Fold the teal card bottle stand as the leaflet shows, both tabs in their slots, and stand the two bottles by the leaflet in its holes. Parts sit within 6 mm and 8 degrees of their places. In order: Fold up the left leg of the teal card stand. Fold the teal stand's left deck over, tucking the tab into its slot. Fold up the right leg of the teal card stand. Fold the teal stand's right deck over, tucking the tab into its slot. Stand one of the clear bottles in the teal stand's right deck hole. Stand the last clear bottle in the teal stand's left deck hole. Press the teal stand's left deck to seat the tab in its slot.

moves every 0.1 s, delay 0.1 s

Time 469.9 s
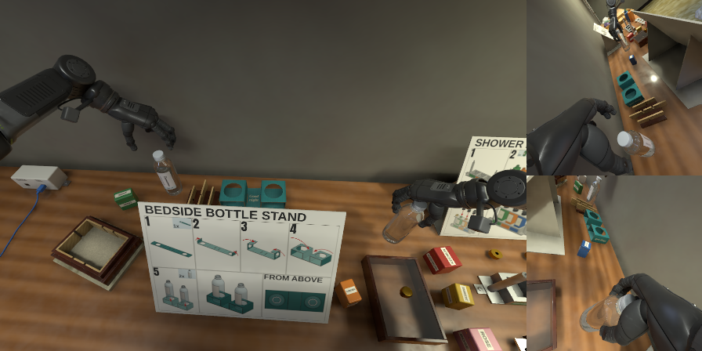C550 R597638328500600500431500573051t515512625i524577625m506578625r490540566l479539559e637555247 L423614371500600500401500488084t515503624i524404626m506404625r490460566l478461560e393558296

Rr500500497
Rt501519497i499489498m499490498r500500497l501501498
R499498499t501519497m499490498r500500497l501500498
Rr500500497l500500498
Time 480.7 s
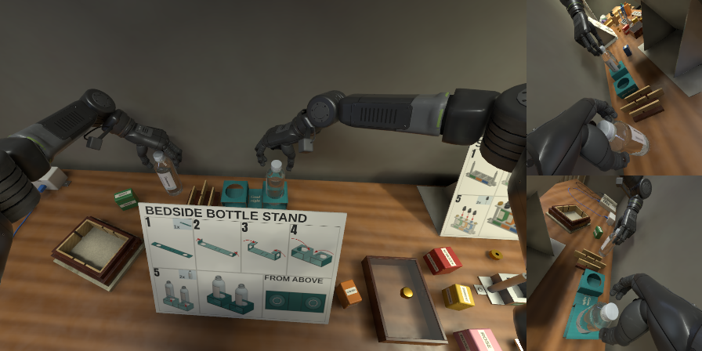C550 R510621362500600500407500536062t514506625i524583626m507584626r490542557l478541552e590549308 L424636372500600500401500490062t515491624i524413626m506416625r490460566l478461560e401570298

R535469488r500499507l501499504 L501501499t500496500i500505500m500505500
R546481484t501499500r500499505l501499504e538491476 Lt500496500i500505500m500505500
R550488483r500499504e538497474 Lt500501500i500505500m500505500
R551493482e537500472 Li500505500m500499500
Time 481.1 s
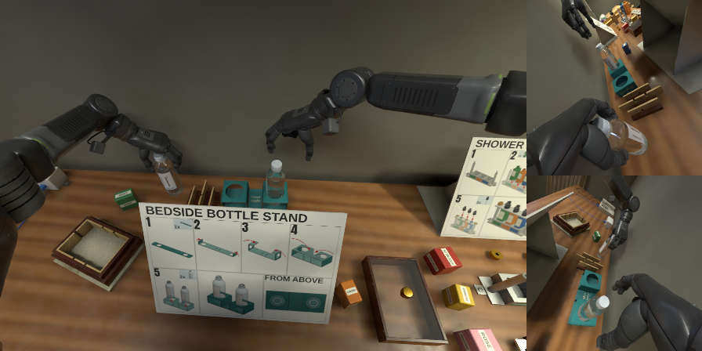C550 R520609358500600500407500537084t515497624i523596625m507596625r490540564l479539558e601543301 L424638372500600500401500490053t515488624i524419626m506421625r490460566l478461560e402570299

R547494483l500500501e533501472 Li500505500m500499500
R531496488e521501481 Li500505500
Lt500495500i500501500m500503500
R502498499 Lt501487499i499504499m500506499r500499498l501500498
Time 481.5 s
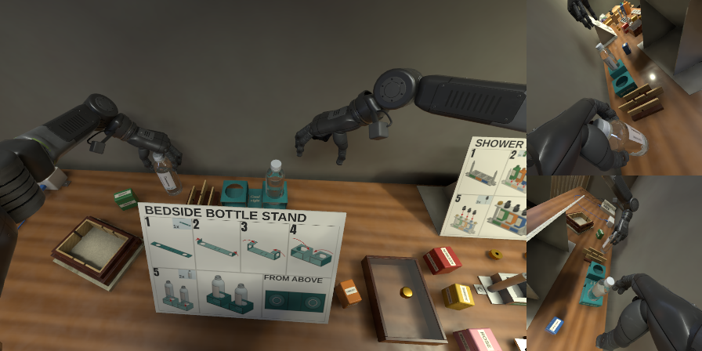C550 R537606352500600500407500537084t515497624i523596625m507596625r490540566l479539559e613543291 L424638372500600500401500490052t515490624i524424626m506421625r490460566l478461560e401570299

R499499500 Lt501480498i499507499m500509498r500500497
Lt501481497i499509498r500500497l501500497
Lt501480497i499511498m500511498r500500497
Li499512498r500500497l501500498
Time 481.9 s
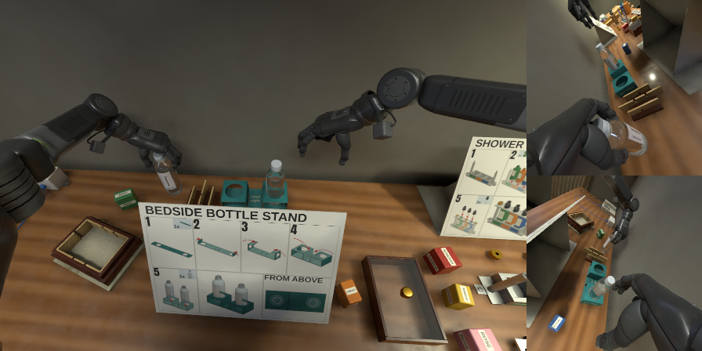C550 R538606352500600500407500536084t515498624i523596625m507596625r490540566l479539560e614543290 L424638372500600500401500490047t515486624i524424625m506423625r490460563l479461557e402570299

L501498498i499511498r500500497l500500498
Lr500500497l500500498
hold
Lr500499497l500499498
